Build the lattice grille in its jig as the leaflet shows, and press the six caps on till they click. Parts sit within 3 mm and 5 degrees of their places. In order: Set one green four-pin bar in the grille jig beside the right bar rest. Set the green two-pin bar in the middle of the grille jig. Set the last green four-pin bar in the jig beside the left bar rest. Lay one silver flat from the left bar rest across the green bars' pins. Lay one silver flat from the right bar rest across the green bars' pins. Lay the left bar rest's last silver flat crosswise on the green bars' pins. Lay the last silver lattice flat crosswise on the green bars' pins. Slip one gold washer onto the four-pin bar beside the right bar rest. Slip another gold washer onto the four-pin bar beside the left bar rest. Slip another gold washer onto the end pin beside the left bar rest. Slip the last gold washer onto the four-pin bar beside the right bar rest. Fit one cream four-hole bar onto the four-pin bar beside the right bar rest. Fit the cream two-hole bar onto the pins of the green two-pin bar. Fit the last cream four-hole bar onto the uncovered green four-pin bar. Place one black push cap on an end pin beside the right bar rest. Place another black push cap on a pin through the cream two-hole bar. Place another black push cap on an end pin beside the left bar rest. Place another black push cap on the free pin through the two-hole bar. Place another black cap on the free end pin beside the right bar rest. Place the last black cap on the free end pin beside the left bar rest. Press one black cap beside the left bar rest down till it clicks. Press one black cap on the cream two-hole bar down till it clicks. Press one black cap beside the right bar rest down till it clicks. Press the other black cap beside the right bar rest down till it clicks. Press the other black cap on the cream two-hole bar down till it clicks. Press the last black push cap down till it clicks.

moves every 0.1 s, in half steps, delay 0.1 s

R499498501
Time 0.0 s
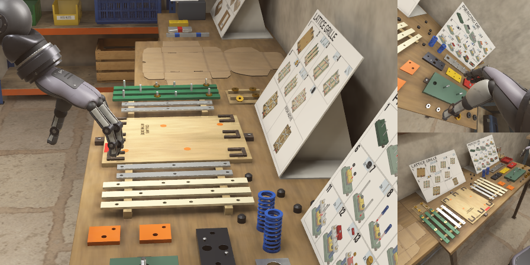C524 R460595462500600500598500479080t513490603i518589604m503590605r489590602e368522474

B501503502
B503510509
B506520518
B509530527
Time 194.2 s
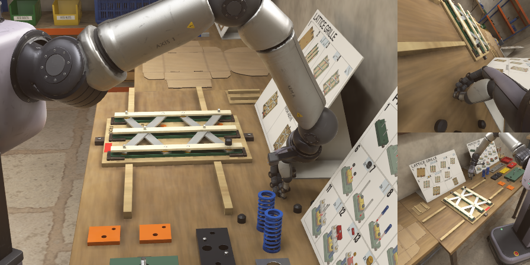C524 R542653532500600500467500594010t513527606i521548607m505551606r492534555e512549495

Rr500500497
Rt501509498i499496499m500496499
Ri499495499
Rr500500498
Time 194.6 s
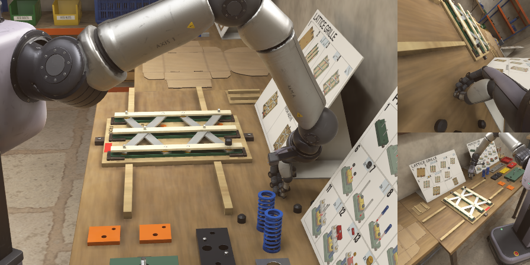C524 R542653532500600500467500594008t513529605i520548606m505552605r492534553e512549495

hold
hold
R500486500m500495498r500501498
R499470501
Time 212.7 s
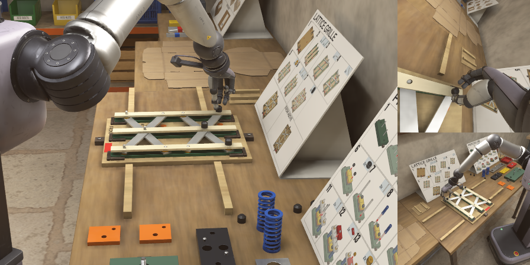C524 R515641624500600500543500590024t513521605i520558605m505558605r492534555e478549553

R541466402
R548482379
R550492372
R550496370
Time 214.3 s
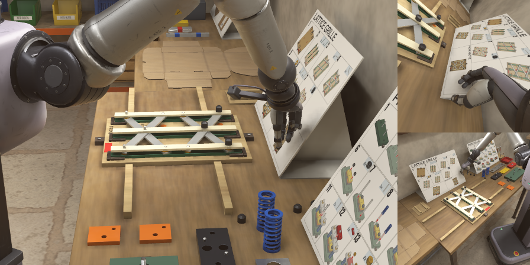C524 R545634550500600500543500590026t512520605i520559605m505559605r492534555e504538488

R547498391e486484502
R552502381e496494501
R549518387e508508503
R536542411e525526507
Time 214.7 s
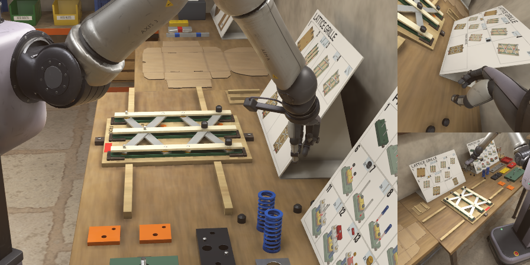C524 R552635533499600500544500590026t512520605i520559605m505559605r492534555e501535487

R522558440499500499500e532538509
R512556468e529536506
R504540486e520528504
R500520497
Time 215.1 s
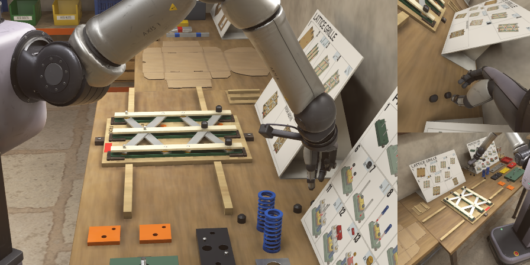C524 R557643521500600500543500590026t512520605i520559605m505559605r492534555e505540488

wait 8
R499500501
hold
hold
hold
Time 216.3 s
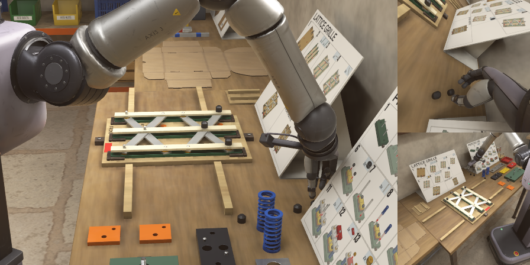C524 R557645520500600500543500590026t512520605i520559605m505559605r492534555e507542489

R499516501e510512505
R499532501e518524508
R499542501e521530508
R499538501e518528505
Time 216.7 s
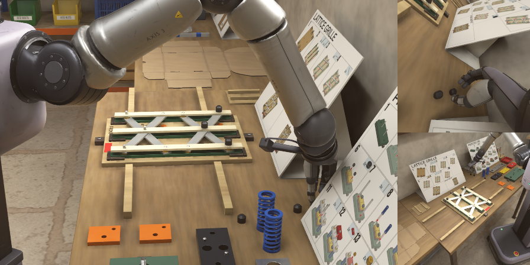C524 R557649520500600500543500590026t512520605i520559605m505559605r492534555e508543489

R497526500
hold
hold
Rt500506500i500496500m500496500
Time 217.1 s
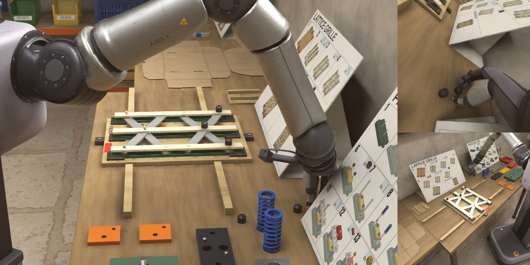C524 R557653520500600500543500590026t512520605i520559605m505559605r492534555e510547490

Ri500495500m500495500
Rt500506500i500495500m500495500
Rt500506500i500494500m500495500
Rt500505500i500495500m500495500
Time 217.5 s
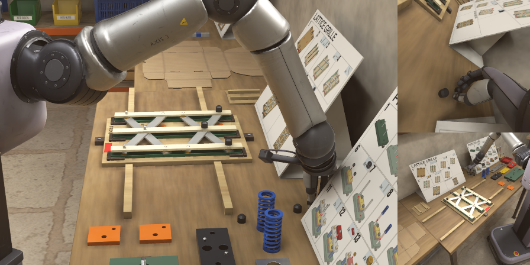C524 R557653520500600500543500590015t513526605i520554605m505554605r492534555e510547490

Rt500505500i500494500m500495500
Rt500501500i500494500m501500500
Rt500505498i499498499m500498499
Rt501509497i499498498m500497498r500500498
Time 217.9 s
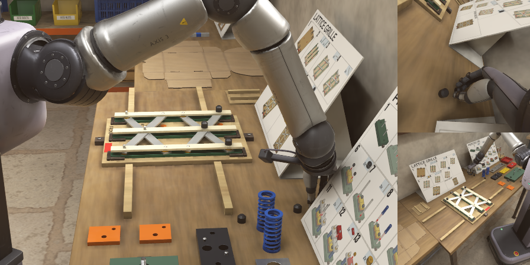C524 R557653520500600500543500590010t513527606i521549606m505552606r492534555e510547490

Rt501508498i499500499
Rt501506498i500498499r500500497
hold
Rr500500498
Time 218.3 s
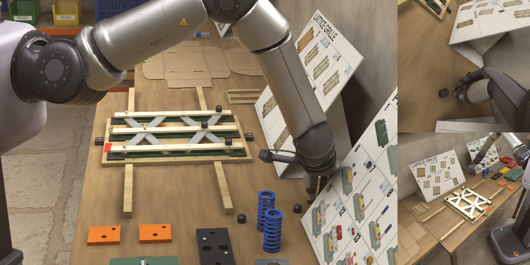C524 R557653520500600500543500590009t513529605i520550605m505551605r492534553e510547490

hold
hold
R499484501t500506499r500501499e496490517
R497468503500498500500e489476536
R490440509500496500500r500501499e474454561
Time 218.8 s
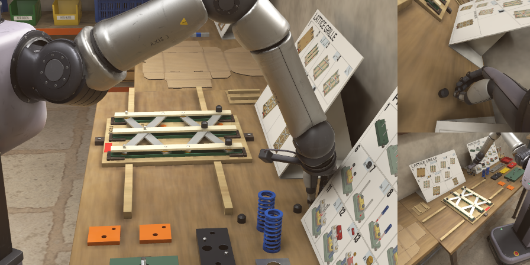C524 R557653520500600500543500590009t513529604i520550605m505551605r492534551e510547490

R475420520500492500500t500506498i499497499e459440566
R451416541500484500500r500500499e446430562
R427424562500476500500t500507498e440434567
R406446578500468500500m500496499e441444560
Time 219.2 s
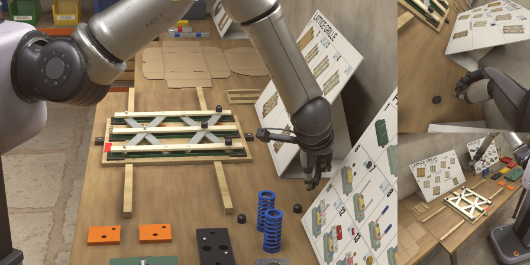C524 R554642523500600500540500592009t513529605i520550605m505551605r492535550e504537500

R396466588500464500500r500500499e448456549
R391484592500462500500e458468534
R390492593500462500500
R387498593499462501500
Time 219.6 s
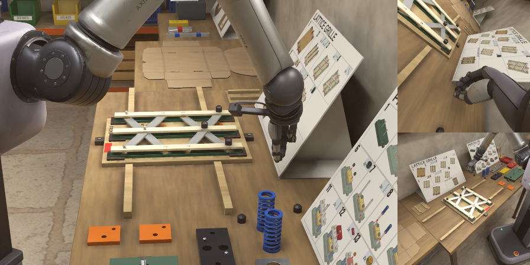C524 R538634537501600500522500598008t513529605i520550605m505551606r492535549e495529508

R387498593499462501500
R388498594501462501500e474490534
R388498594501462501500
R390500593501462501500
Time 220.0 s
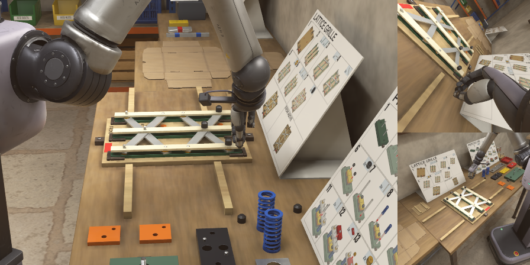C524 R520634553500600499500501600008t513529605i520550605m505551606r492535549e490526513

R387500593500462500500
R389500591500462500500e473502551
R387498593500462500500e475504550
R388498594501462501500e471508555
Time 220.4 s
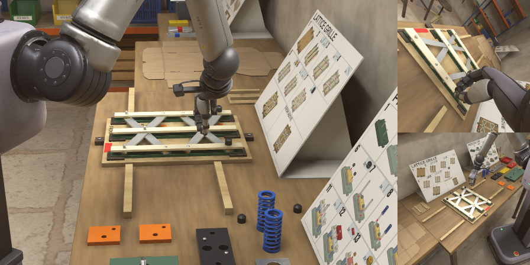C524 R502634568501600500478501598008t513529605i520550605m505551606r492535549e486526520

R388498594501462501500e467512559
R390500593501462501500e457514566
R392502589501464501500e451516568
R407516575501470501500
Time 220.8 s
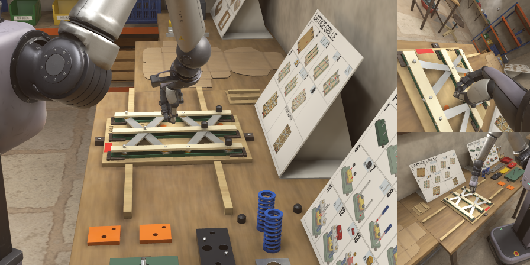C524 R484634584500600499457501591008t513529605i520550605m505551606r492535549e480527530

R429530558500476500500
R458538534
R479536516
R493524504
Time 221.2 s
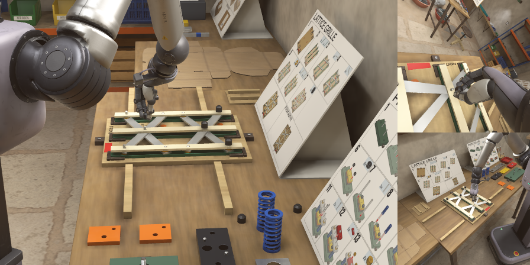C524 R471638595500600499444501583008t513529605i520550605m505551606r492535549e475532540

hold
hold
hold
hold
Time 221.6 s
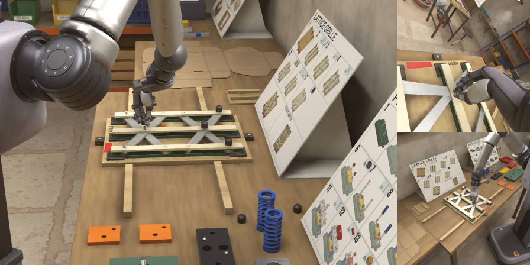C524 R470642596500600499444501583008t513529605i520550605m505551606r492535549e478534541

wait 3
R499504501
R497510503
R497514503
R499514501
hold
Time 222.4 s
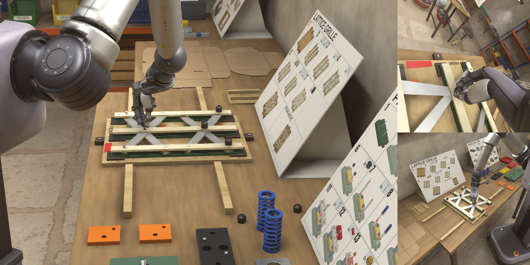C524 R470643596500600499444500583008t513529605i520550605m505551606r492535549e479535542

R499506499
hold
hold
hold
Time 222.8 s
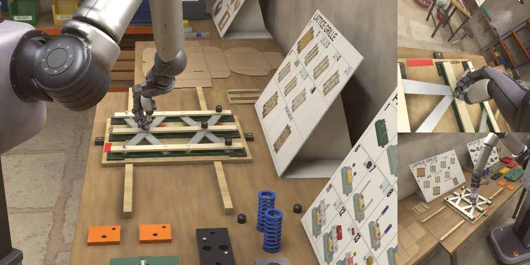C524 R470644596500600499444501583008t513529605i520550605m505551606r492535549e480536542

Rt500505498i500498499
Rt500502500i500499500m500499500
Rt500499500i500501500m500501500
Rt500498500i500502500m500502500
Rt500497500i500504500m500504500
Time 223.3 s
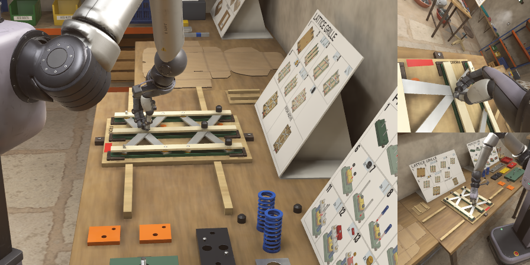C524 R470644596500600499444500583010t513528605i520550605m505552606r492535549e480536542

Rt500496500i500505500m500505500
Rt500493500i500506500m500505500r500499503
Rt500495500r500499504
Rr500499505
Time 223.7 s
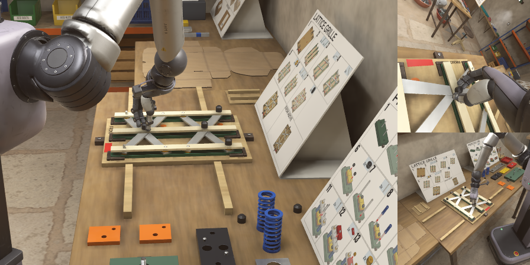C524 R470645596500600499444501583020t513524605i520555605m505557606r492535550e480536542

hold
Rr500500502
Rr500500501
Rr500500501
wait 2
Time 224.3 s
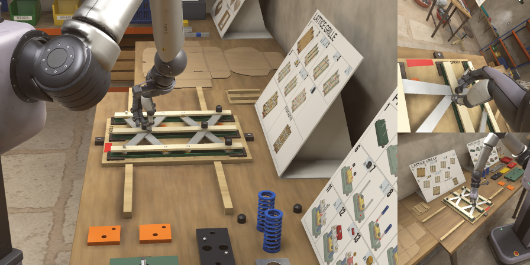C524 R470645596500600499444501583025t513521605i520558605m505558606r492534555e480536542

R497486500
R500472497
R509454489
R521444476t500499499i499501500e475460469
R548450452e494460457
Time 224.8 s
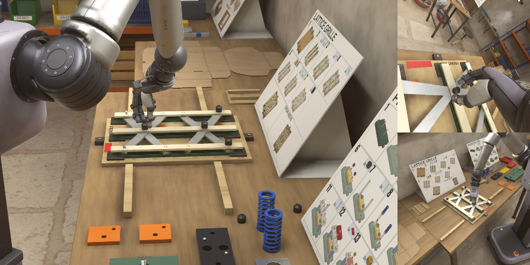C524 R471640595500600500444500583025t513521605i520558605m505558606r492534555e477532539

R571466429t500499500e514470450
R587484411501500501500e533480447
R595494402
R596498401
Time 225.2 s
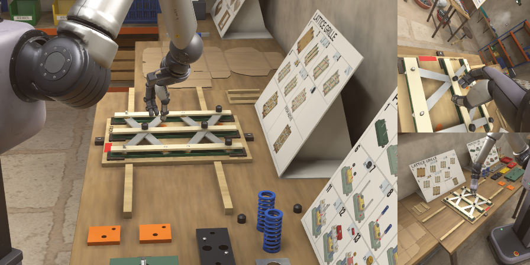C524 R481634586500600500444500583026t513520605i520559605m505558606r492534555e479528533

R596498401e538498453
R596500401e533502459
R598498402e533504462
R598500402e535508464
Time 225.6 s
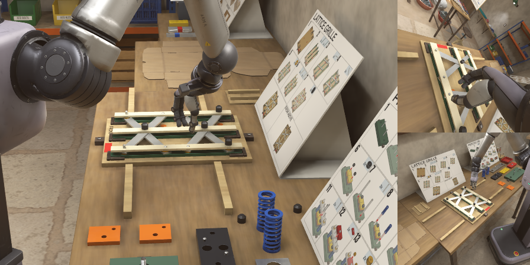C524 R497634569499600501444499583026t513520605i519559605m505558606r492534555e486528524

R598500402e537512464
R596500401e539516465
R596498401e540520467
R596498401e542524466
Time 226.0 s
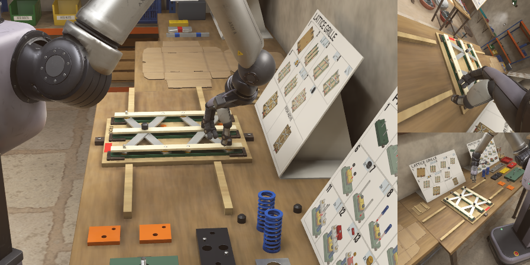C524 R514634553499600501444499583026t513520605i519559605m505558606r492534555e492529518

R596500401e543530467
R598500402
R598500402
R596506403
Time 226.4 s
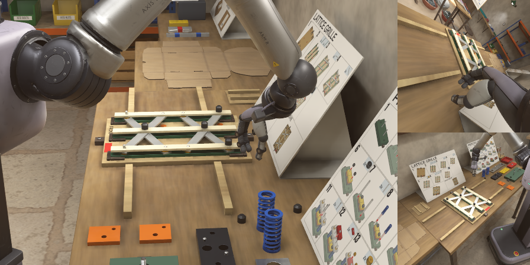C524 R530634536499600501444499583026t513520605i519559605m505558606r492534555e499534512

R589514407e550554463
R571538426
R548556449
R526558472499500499500
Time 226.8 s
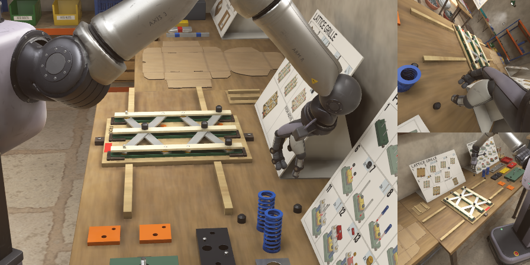C524 R545637521499600501444499583026t513520605i519559605m505558606r492534555e508542505

R511544488
R502524496
hold
hold
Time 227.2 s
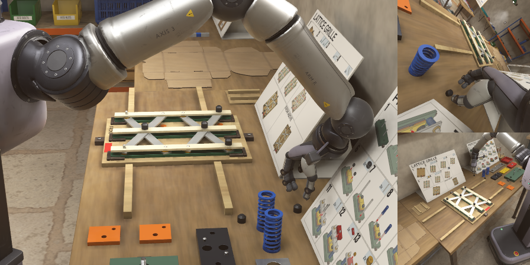C524 R549645517500600500444500583026t513520605i519559605m505558606r492534555e512549503

R499500501
hold
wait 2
R497498500503500495500
R496498498508500488500
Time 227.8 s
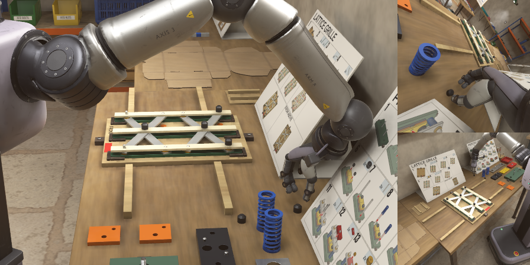C524 R549646517500600500444500583026t513520605i519559605m505558606r492534555e512550503

R495498497515500478500
R493500495522500470500
R493500495523500466500
R493504495522500467500
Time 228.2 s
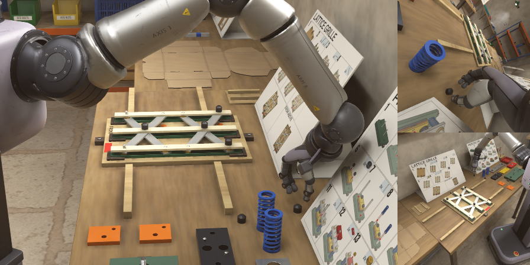C524 R548646517512599509444500583026t513520605i519559605m505558606r492534555e511547499

R495518497514500477500e498502464
R496534498509500486500e508520476
R497542500
R499538501
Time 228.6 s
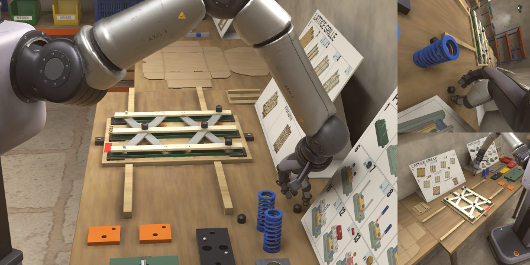C524 R548649517525595517444500583026t513520605i519559605m505558606r492534555e510546492

R499524501
hold
hold
Rt500505500i501497501m500495500
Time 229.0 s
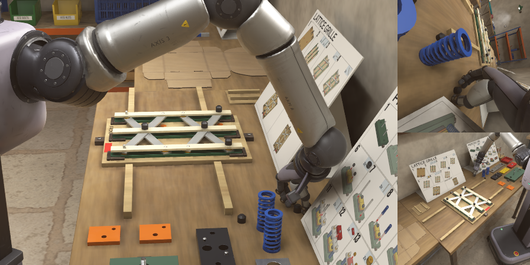C524 R548653517526595518444500583026t513520605i519558605m505558606r492534555e512549490

Rt500506500i501496501m500494500
Ri501496500m500494499
Rt500505500i500493500m500494500
Rt500505500i500493500m500494500
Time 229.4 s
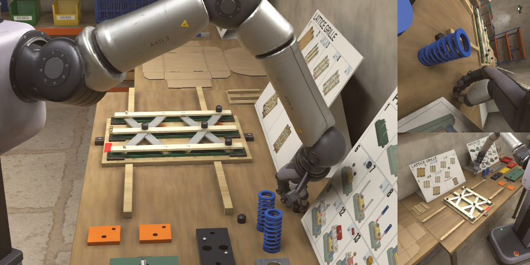C524 R548653517525595518444499583016t513525605i520556606m505552605r492534555e512549490

Rt500505500i500493500m500495500
Rt500500499i500491499m500500499
Rt500500499i500490499m500500499
Ri500491499
